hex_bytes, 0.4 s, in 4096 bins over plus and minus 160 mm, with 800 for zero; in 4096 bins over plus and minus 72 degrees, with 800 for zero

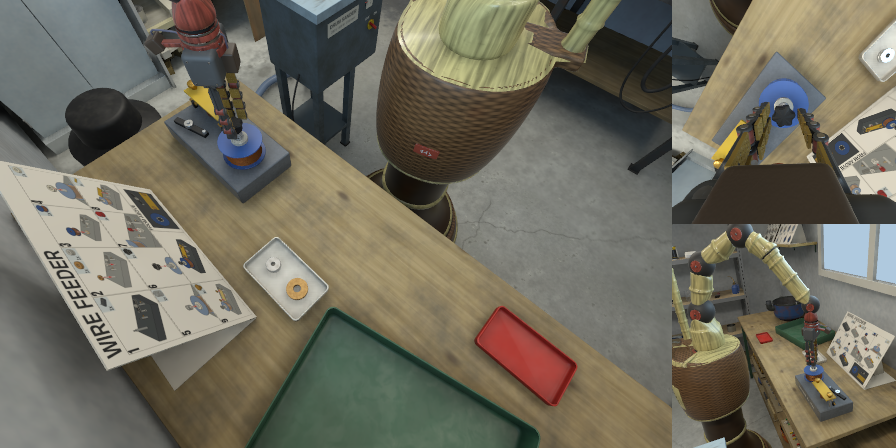R -206 506 484, -1 100 0, -2 0 -100, 44. Camera 1438, 2 90 44, 100 -2 0

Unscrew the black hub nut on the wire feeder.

80A7F97FC801804BF8AAA
